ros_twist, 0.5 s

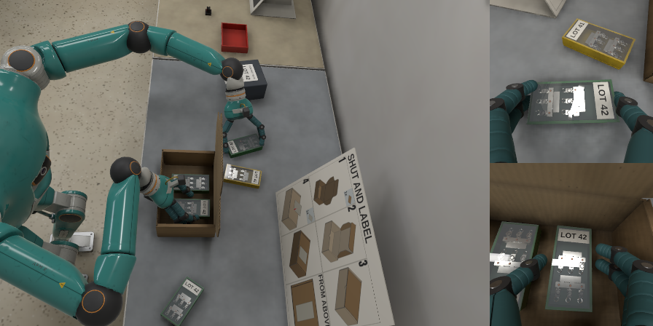R 560 -100 30, 66 -2 -75, 10 -99 12, 65, tips 0 -41 145, 12 40 146, -12 40 147. L 724 123 22, 25 -62 -74, -95 -29 -7, 101, tips 0 62 146, 12 -53 147, -12 -59 147. Base. Camera 559 -571 1045, 13 52 -85, 99 -4 13

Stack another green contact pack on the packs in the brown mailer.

right_twist: {linear: {x: -0.004, y: -0.002, z: 0.036}, angular: {x: 0.00, y: 0.00, z: 0.00}}
right_gripper: {position: 0.066}
right_thumb: {thumb_x: 0.000, thumb_y: 0.000, thumb_z: 0.000}
right_index: {index_x: 0.000, index_y: 0.000, index_z: 0.000}
right_middle: {middle_x: 0.000, middle_y: 0.000, middle_z: 0.000}
left_twist: {linear: {x: -0.004, y: 0.004, z: 0.046}, angular: {x: 0.00, y: 0.00, z: 0.02}}
left_gripper: {position: 0.086}
left_thumb: {thumb_x: 0.000, thumb_y: 0.000, thumb_z: 0.000}
left_index: {index_x: 0.000, index_y: 0.000, index_z: 0.000}
left_middle: {middle_x: 0.000, middle_y: 0.000, middle_z: 0.000}
cmd_vel: {linear: {x: 0.000, y: 0.000}, angular: {z: 0.000}}
